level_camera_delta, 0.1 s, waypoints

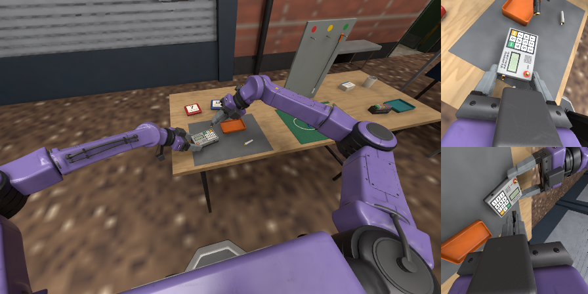R -18 412 482, -69 72 4, -71 -68 -19, 7. L -118 502 436, 61 67 41, 56 0 -83, 71. Camera 1346, 0 78 63, 100 0 0

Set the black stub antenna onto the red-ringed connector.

R465501465559456494493 L500500500500499500490
